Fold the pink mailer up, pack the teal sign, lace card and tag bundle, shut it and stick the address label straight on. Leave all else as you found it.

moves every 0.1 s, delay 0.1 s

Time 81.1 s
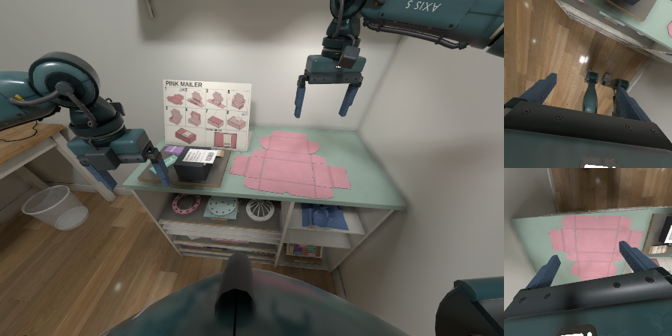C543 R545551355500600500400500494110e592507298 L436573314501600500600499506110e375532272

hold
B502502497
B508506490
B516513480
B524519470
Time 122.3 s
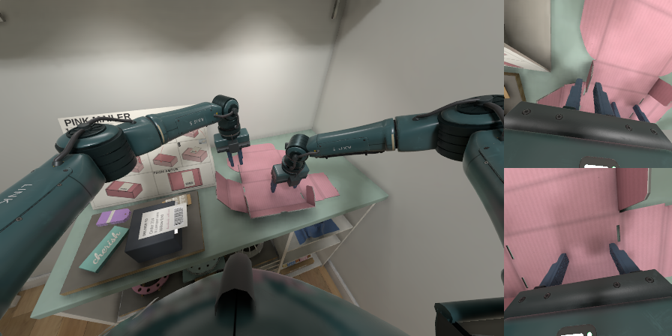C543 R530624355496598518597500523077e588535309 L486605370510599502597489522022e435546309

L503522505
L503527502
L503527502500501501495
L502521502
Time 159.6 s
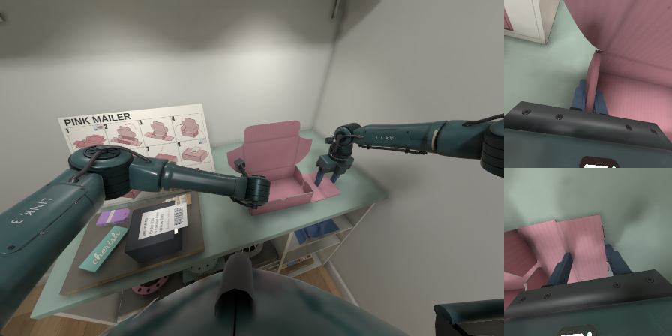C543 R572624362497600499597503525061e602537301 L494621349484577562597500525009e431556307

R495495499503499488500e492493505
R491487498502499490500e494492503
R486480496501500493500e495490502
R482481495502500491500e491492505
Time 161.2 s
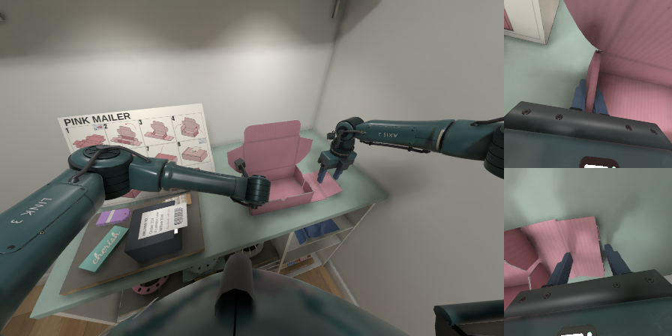C543 R573621362496600498597504526060e604539299 L494621349484577562597500525009e431555307

R490497497498500508500
R486490497498500508500
R484489497497500511500
R478491495496500514500
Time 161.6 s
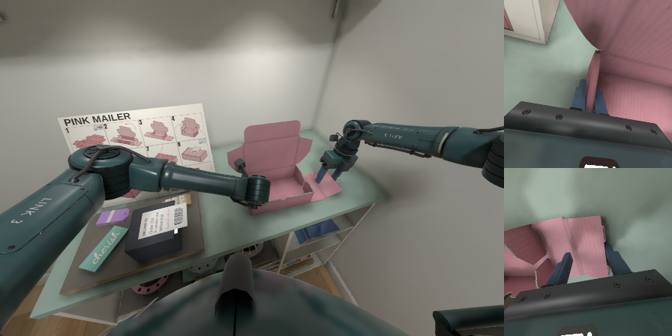C543 R571620361481598495595520525061e606542298 L494621349484577562597500525009e431555307

R474493494496500514500
R477493494498500511500
R482491496501500507497
R486486499507500503500
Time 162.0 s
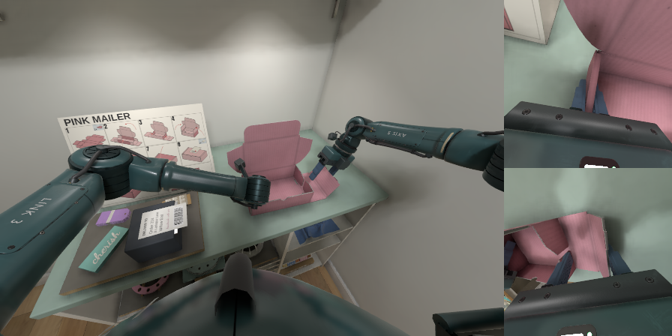C543 R562616359463593491589538524060e607544297 L494621349484577562597500525009e431555307

R488482502512500501500
R488483501513500500500
R489487500512500499500e510488489
R489489499512501499500
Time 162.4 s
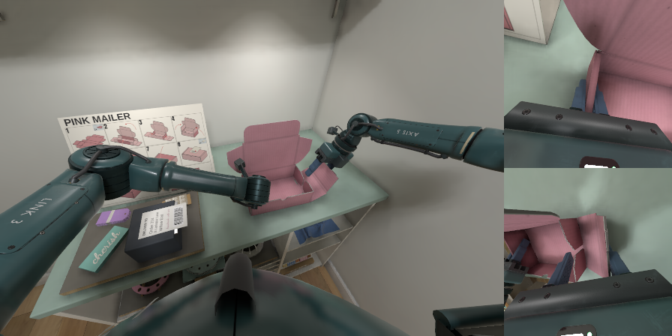C543 R556609359461592505589536529058e612540293 L494621349484577562597500525009e431556307

R489490499510501499500
R494494499506501499500
R498498500502500500500
hold
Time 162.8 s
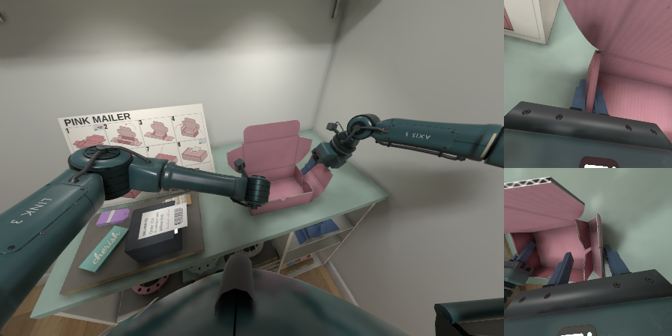C543 R552605358463591518590529533058e614537289 L494621349484577562597499525009e431556307

hold
R487496498506501498496
R473491495511503495500
R467492493508503495500
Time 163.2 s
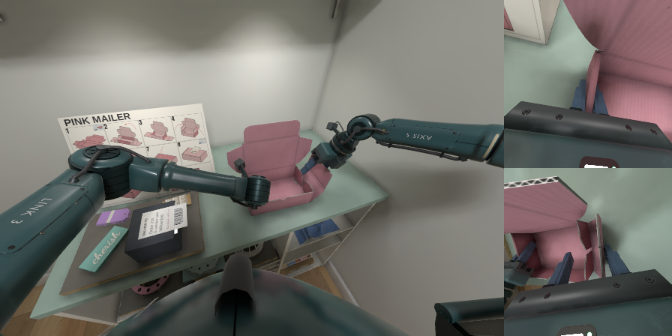C543 R550604358464591522590527533054e615536289 L494621349484577562597500525009e431556307

R473496494503502496496
R497496500501501496500
R521494507500501496495
R535491512497502494500
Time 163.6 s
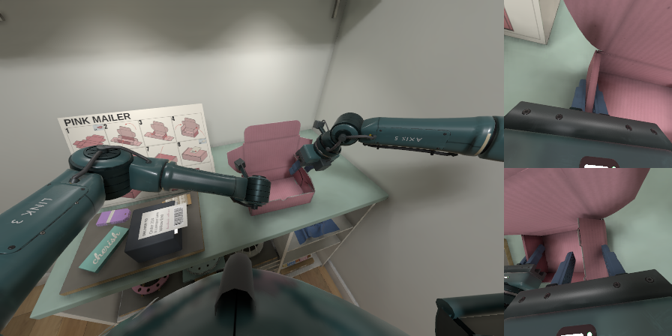C543 R541601356472591530593518532050e612533292 L494621349484577562597500525009e432556307

R537488513494502492495
R539486513501502495500e509493488
R542488514511502499500
R545491514515502500500
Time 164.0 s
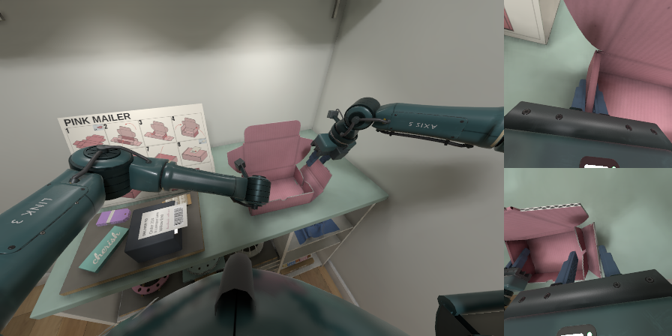C543 R557596360481594529595511529040e615531288 L494621349484577562597500525009e432555307

R544494515514502500500
R540503515511501501500
R535512514507500501500
R527522512503500501500
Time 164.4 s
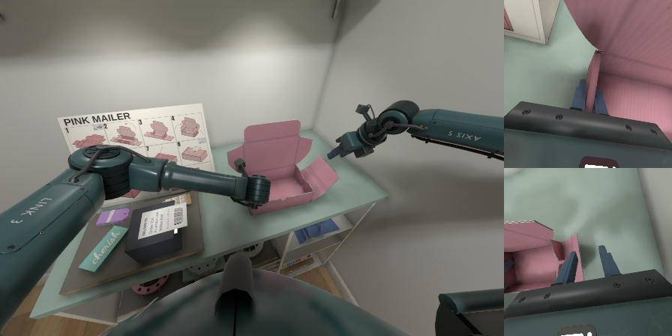C543 R575593366481586547596506528040e623534277 L494620349484577562597500525009e431555307

R518528508501500501500
R509527504500499501500
R502520502499499502500e498501503
R499511501e498500504
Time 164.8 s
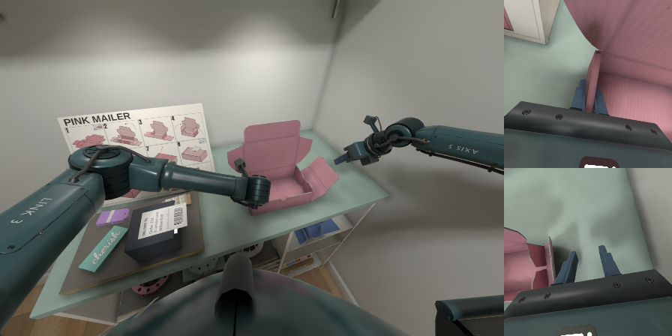C543 R583603369479585549595506529040e624538276 L494620349484577562597500525009e431555307

hold
R501502500
hold
R499502501
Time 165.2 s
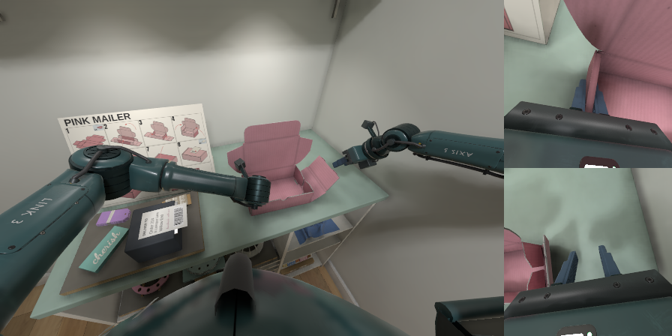C543 R583606369478585549595508530040e623538277 L494621349484577562597500525009e431556307

R489506498499497505500
R477510495498495509503
R464509492497494510500
R455504490497494509500
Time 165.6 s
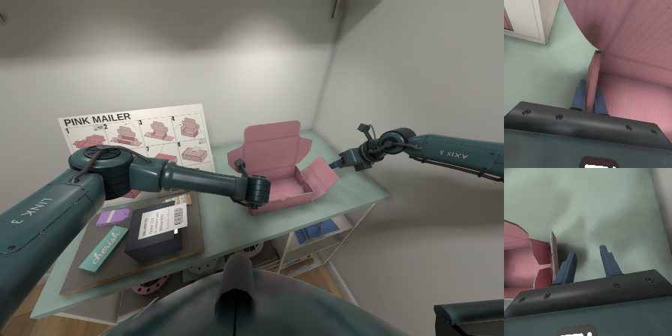C543 R577609368469583546593516534043e623539277 L494621349484577562597500525009e431556307

R461493493
R473485496499499501507
R477482499500500500500e495490507
R475486499e494489508
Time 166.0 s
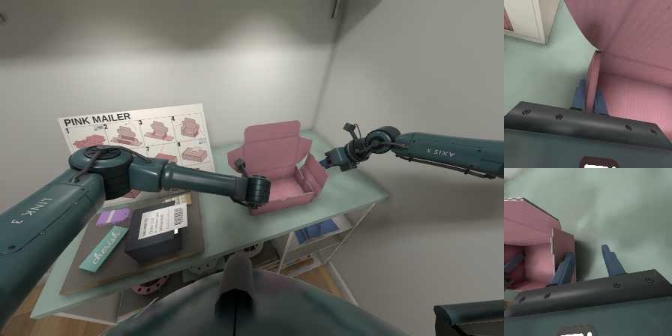C543 R562605365462582543590522537050e621539281 L494621349484577562597500525009e431556307

R470495498
R467504498500500500495
R472513497
R479518496500501500495
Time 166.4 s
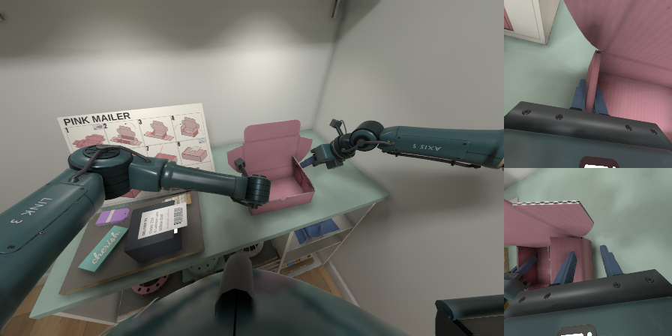C543 R549603364463582543590522537045e617536286 L494620349484577562597500525009e431555307

R485519496500502498500
R489520496500502495497
R493521497501503493500
R498521498501505493496
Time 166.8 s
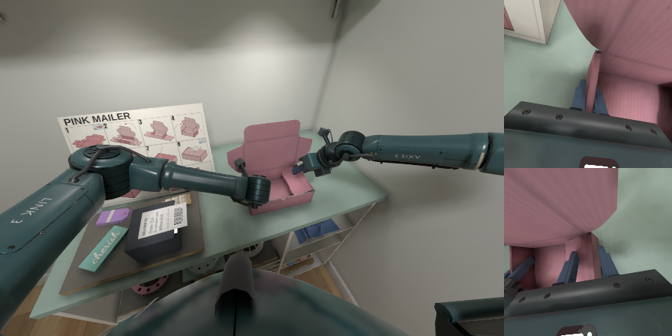C543 R543610362467583545592517535037e613537291 L494620349484577562597500525009e431555307

R502519499501505492500
R504517500501505492494
R505514501502505492500
R505512500502505492494e493501507
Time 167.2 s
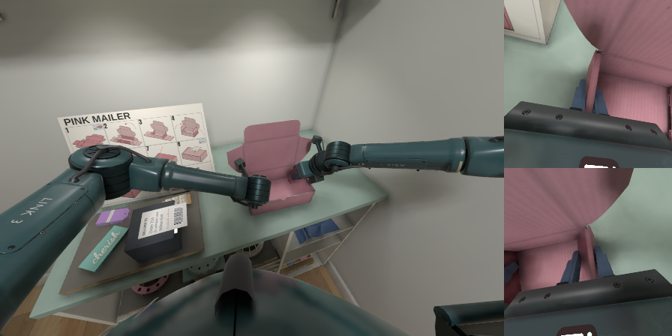C543 R543616362480585549596506528027e610539294 L494620349484577562597500526009e431555307

R506509501
R505507501500502497494
R506506501
R506505501499500498494
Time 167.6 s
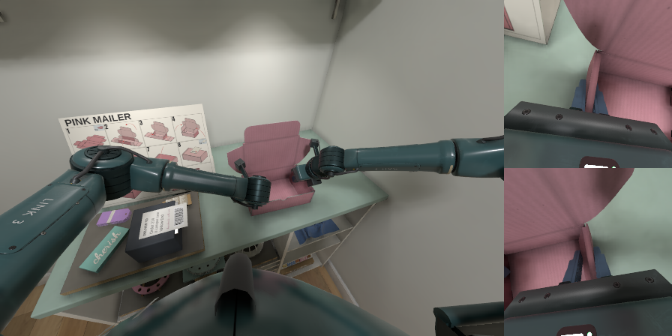C543 R544618362486584552597501525022e608540296 L494621350484577562597500525009e432556307

R506503502
R506502502499500497504
hold
R506502502500500497504
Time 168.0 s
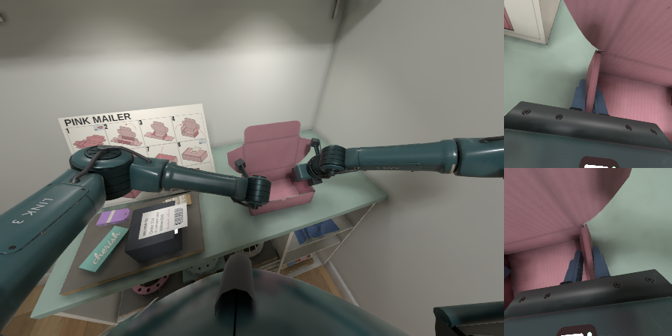C543 R544617362485585551597502525019e608540296 L494621349484577562597500525009e432556307

hold
R505503502500500498504
hold
R504503502500500498504
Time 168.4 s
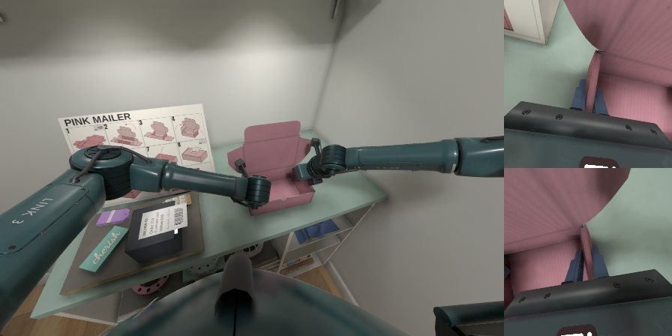C543 R544617362485585551597502525017e609539296 L494621349484577562597500525009e432556307

R504503502500500497492
R504501502
R503500501
R503499501501500499495
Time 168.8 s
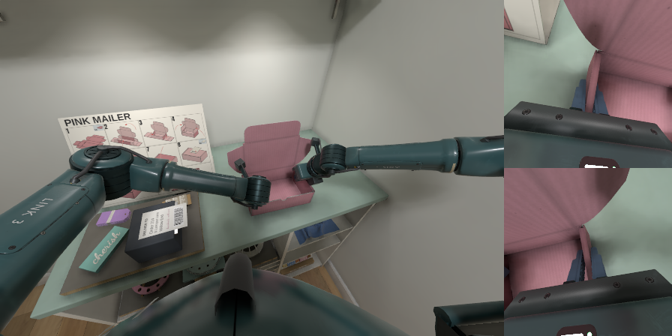C543 R545617362486585551597501525012e608539296 L494621349484577562597500525009e432556307

R502497501
R500497501500500499497
R500498502
R500499501500499501497
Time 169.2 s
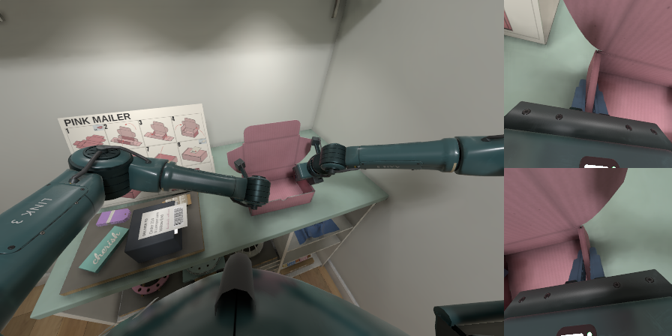C543 R545616362488585551597499524009e608539296 L494621349485577562597499525009e431556307

R501500501500499501497
R501500501500499501497
R501500501500499501497
R501503501500499501497
R501507501500500501497
R501506501500500501497
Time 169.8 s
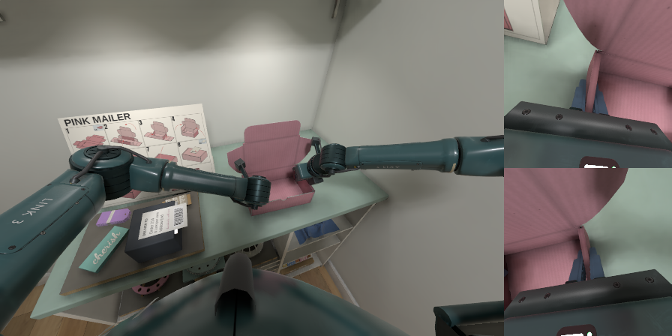C543 R545617362487585551597500524009e608539296 L494621349484577562597500525009e431556307

hold
R501505500500499500497
R501505501500499500497
hold
R501506501500500500508
R501510501
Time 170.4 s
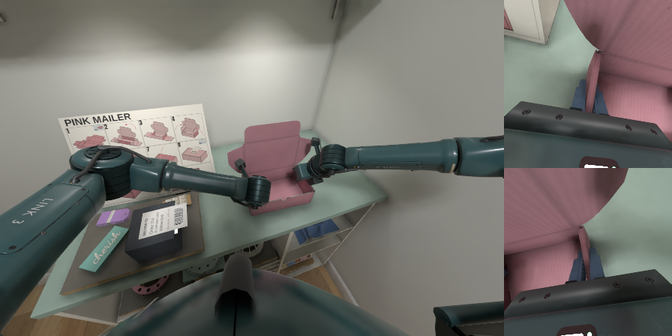C543 R545617363487585551597500524009e608540296 L494621350484577562597500525009e432556307

R501515500
R501519500499500500508
R501522500
R501522500e496505504
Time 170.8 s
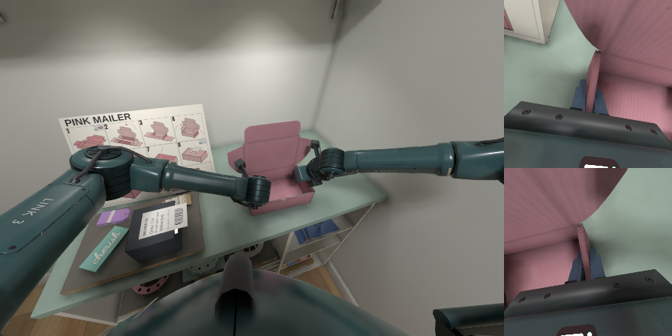C543 R545620363488584553597499524010e608541296 L494621350484577562597500525009e432556308

R501520499
hold
R502517500
R501516500501499501500
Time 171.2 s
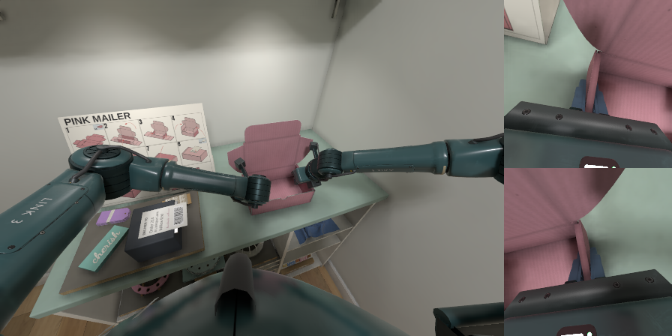C543 R545621363488586550597499524010e607540298 L494620350484577562597499525009e432555308

hold
hold
R501515501502499501509
hold
R501515501
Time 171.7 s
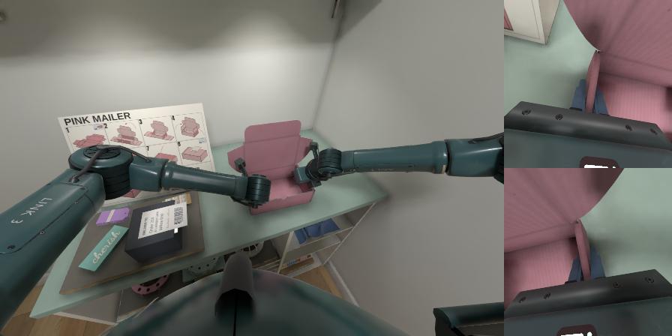C543 R546622363488586549597500524010e607540298 L494620350484577562597499525009e432555308

R501514501
R501512501
R501509501
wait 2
R501509501503499501520 L500508500502500501521
hold
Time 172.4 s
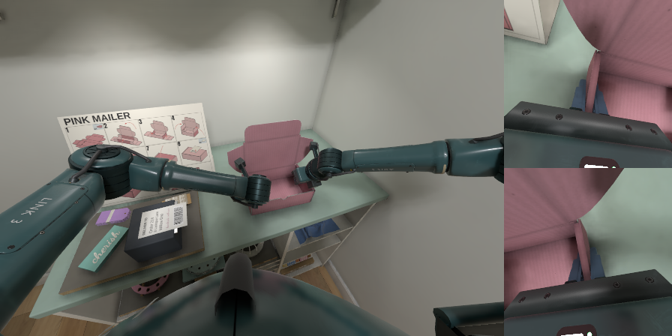C543 R546621362488586549597500524010e607540298 L494620350484577562597500525009e431555308

hold
hold
R502507501 L499507500
R502496501 L500497500
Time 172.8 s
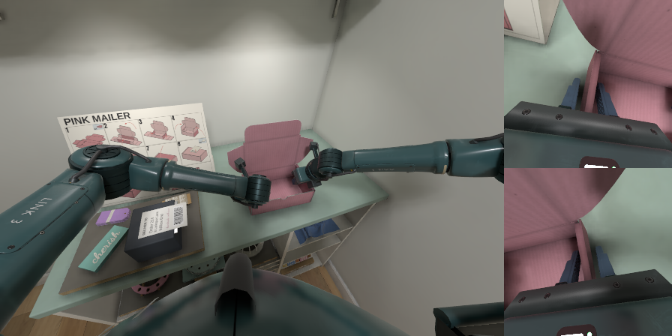C543 R545621362487586549597500525030e607540297 L494620350484577562597499525030e432555308

R502483500502500500500 L501484498501501502500
R503472495500500500500 L502466490499501500500
R505468487498500499500 L502456480496499498540
R507469484496499499500e510480488 L497457477494495497540
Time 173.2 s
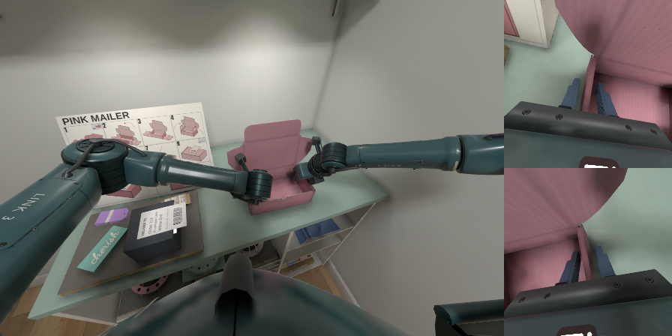C543 R546615361488586549597500524030e609537295 L494613347485578561597500524030e430551307

R508472485495498498500e510483488 L490464479493490495538
R508475488495496498500e508487489 L478473483493482492500
R509479491496492497500 L468481486493475490500
R512483494496488496500 L463485488492471489500e471495492
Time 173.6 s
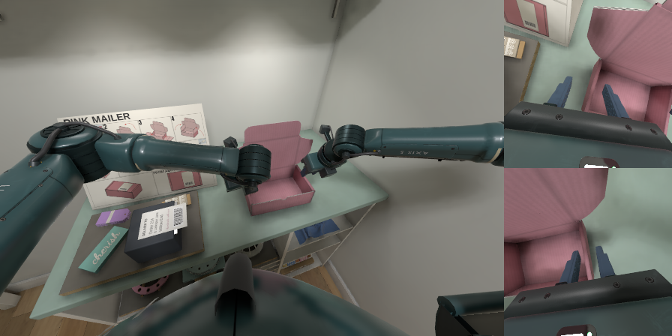C543 R549603355488589544596499527030e613531289 L490598338483584551592495538062e424545307

R513486497496484495500 L463486489493469489500e471489491
R515489499496482494500e502497495 L463486489493469489500e469483489
R515490499497481494500e502499496 L464486488493470489500e468484486
R516490500497480495500e503499495 L464487488494469489500e466491483
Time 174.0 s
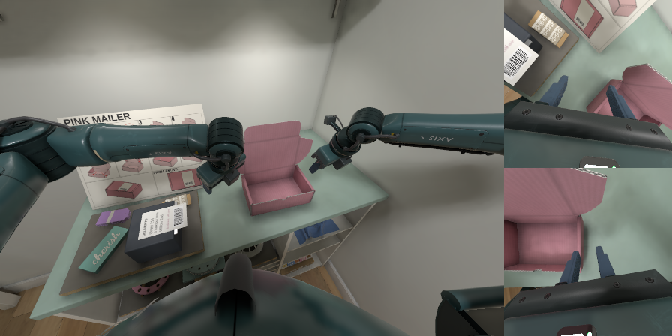C543 R555596353486592535588495548030e616528285 L474591333479592533566488574073e411540303

R516491500497480495500 L463491486496469490500
R516491500497480494500 L461497484497469492500
R516489500497480494500 L459501482499468493500
R516490500497480494500 L459504481500467494500
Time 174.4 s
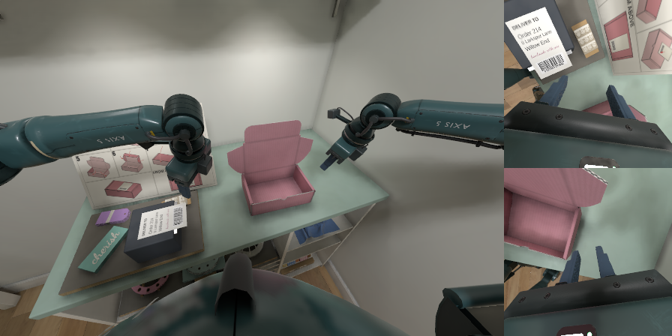C543 R561592353484595527570491571030e618528282 L458587327482597518524487596073e397539295

R516491500497480494500 L460504480500468494500
R516491500496480494500 L460504480500468495500
R516490500496480494500 L460504480500468495500
R516490500497480494500 L460504480500468495500
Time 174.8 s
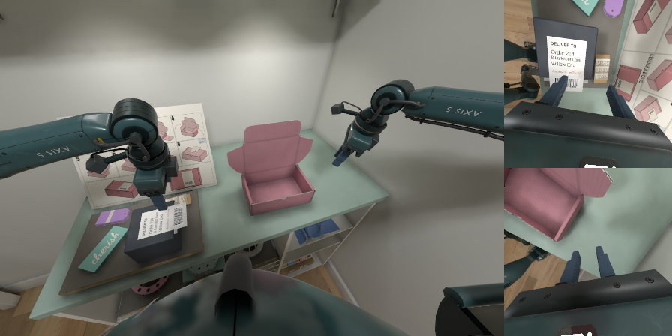C543 R568587353486598517545491589030e618527282 L441588319484598510475486596073e382541281

R517490500497480495500 L460504480500467494500
R517490500497480495500e497493502 L460504481500468494500
R517490500497480494500 L460504481500468495500
R517490500497480494500 L460504481500468495500
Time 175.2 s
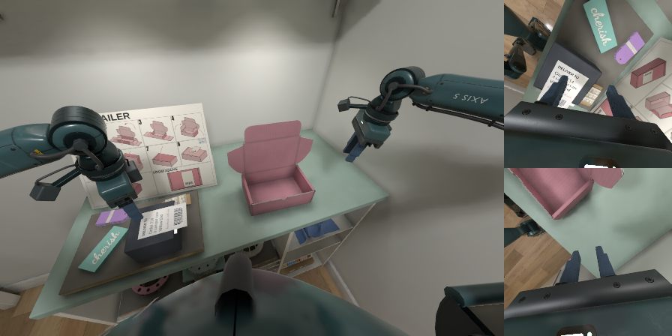C543 R575583352490599509516493598030e618525283 L424590311490599503433491573073e370542263

R517491500497481494500 L461505481500468495500
R515491501497483495500 L464508483500471495500
R513492501497485495500 L469511486500475496500
R510495500498489496500 L479514490500483498500
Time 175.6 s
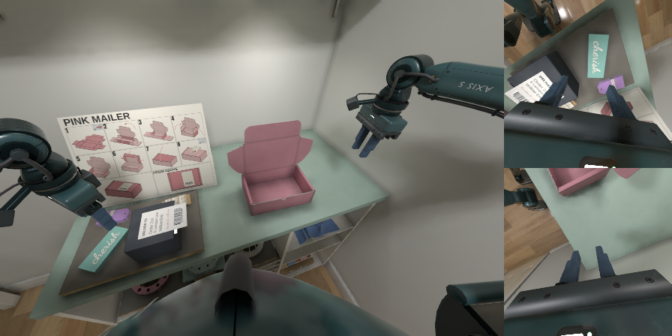C543 R583578353497600502485498599030e616523284 L405593302498600500405498531073e364542239

R506497500499492498500 L489514495500492499500
R503499500 L497509498500497500500
R501500500 L499503500500499500500
R501500500500500499500
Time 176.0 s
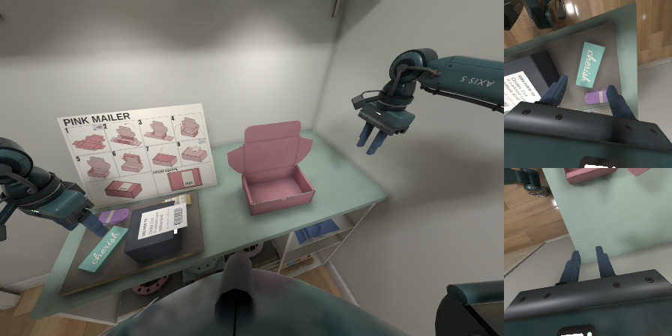C543 R585577352499600500475500597030e616523284 L401597300500600500402500519073e364542235

hold
hold
hold
L501500499
L500499498
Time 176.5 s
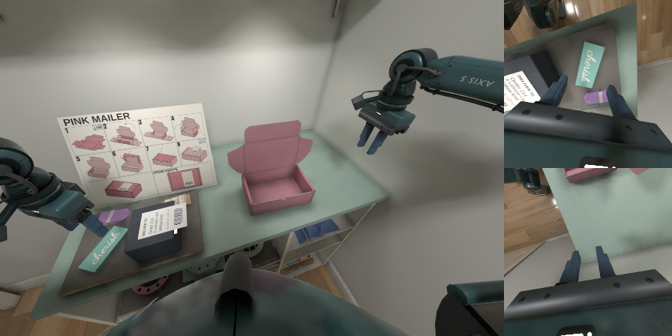C543 R586577352500600500475500597030e616523284 L401597300500600500402500519073e364542235

L500499499
hold
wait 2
L499501496500502500500
L498506493500503500500
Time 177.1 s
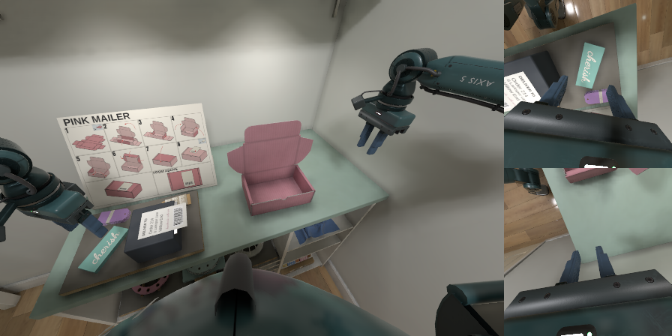C543 R586577352500600500475500597030e616523284 L401597300500600500402500519073e364541235

L498525494
L499543497
L499545499
L500535500
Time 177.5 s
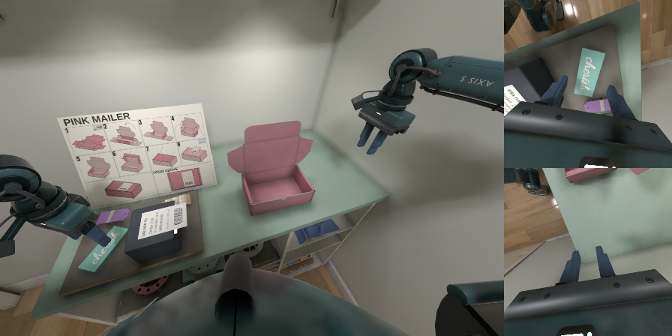C543 R586577352500600500475500597030e616523284 L400607298500600500402500521073e364542233

L500523500
L500515500
L500508500
hold
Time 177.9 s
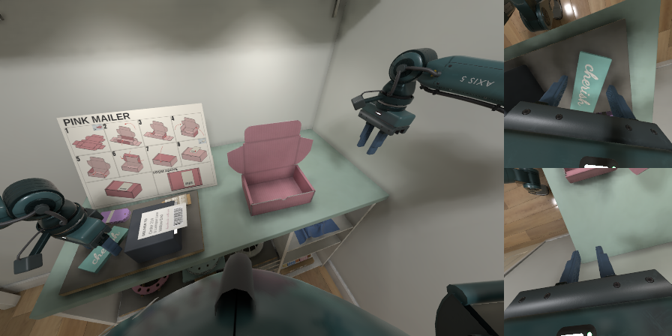C543 R586577352500600500475500597030e616523284 L400618298500600500402500521073e364544235

hold
L500499500500500500497
hold
L500500500500500500497
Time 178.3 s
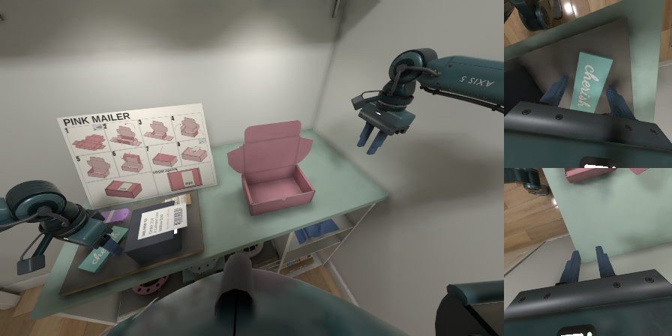C543 R586577352500600500475500597030e616523284 L400619298500600500402500521069e364544235

hold
L500500500500500500497
hold
L500500500500500500497
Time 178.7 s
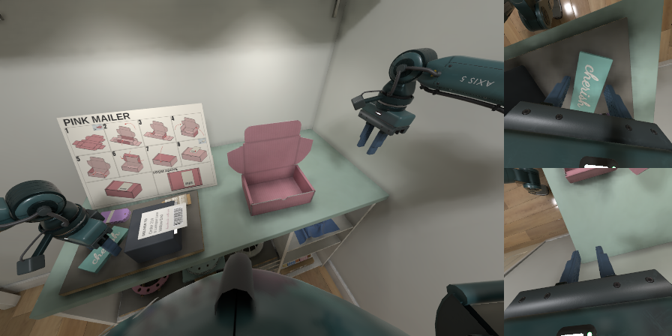C543 R586577352500600500475500597030e616523284 L400619298500600500402500521063e364544235

hold
L500500500500500500497
hold
L500500500500500500497
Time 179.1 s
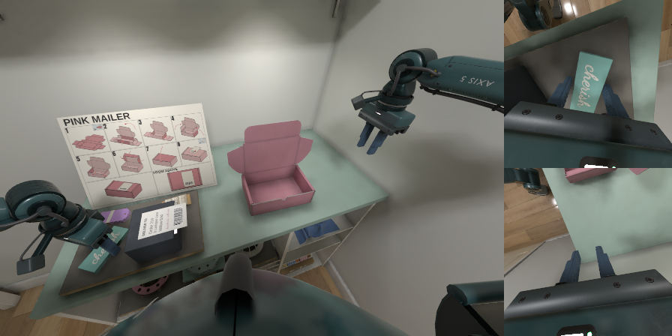C543 R586577352500600500475500597030e616523284 L400619298500600500402500521057e364544235

hold
L500500500500500500497
hold
L500500500500500500497
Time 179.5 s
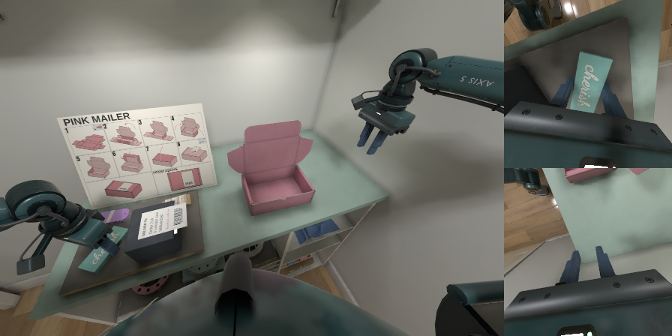C543 R586577352500600500475500597030e616523284 L400619298500600500402500521051e364544235

hold
L500500500500500500497
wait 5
L500477500
L500454501
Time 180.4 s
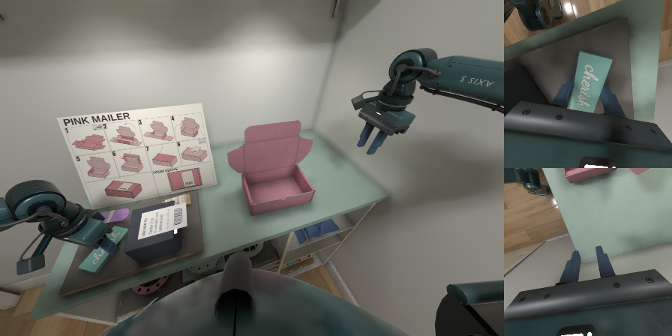C543 R586577352500600500475500597030e616523284 L400619298500600500402500521049e364544235

R500500500 L501444501500501500500
L504449502
L514459507499505500500
L526472513499510500500
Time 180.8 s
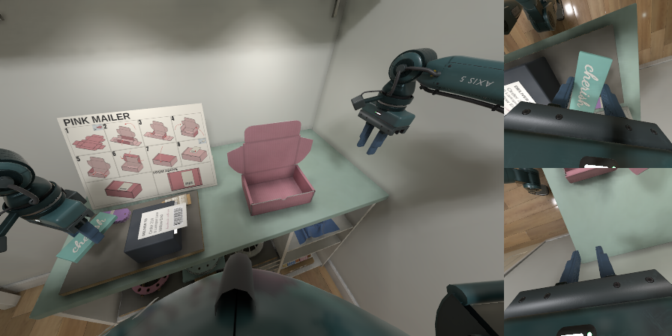C543 R586577353500600500475500597030e616523284 L401598298500600500402500522049e364541233

L538487519500515500500e504502543
L546496522500518500500e509501552
L550500524500520500500
L550501524500520499500
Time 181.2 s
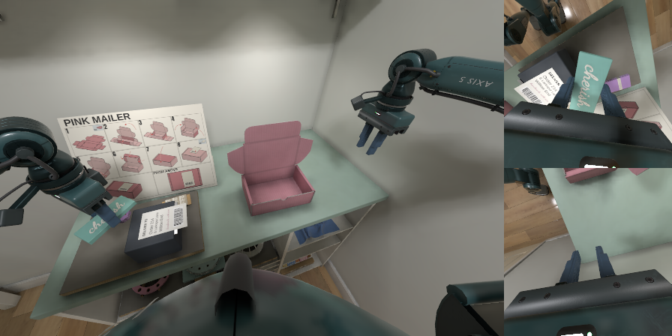C543 R586577353500600500475500597030e616523284 L416591305499600500409500541049e366542250

L550501524500520499500
L550500523500520500500
L551500523500520500500
L551501524500520499500
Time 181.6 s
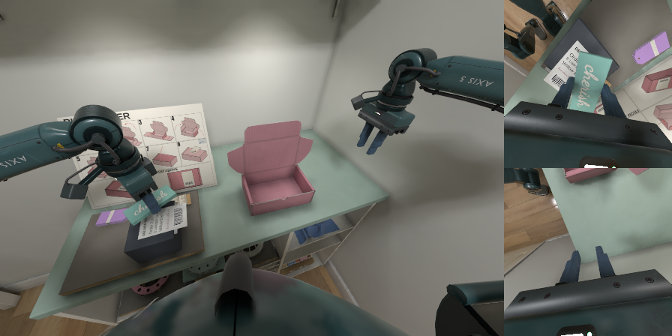C543 R586577353500600500475500597030e616523284 L438591315499600499425500567049e376544273

L550501524501520499500
L550501523501519500500
L551501522500516500500e542497534
L552503521500514500500
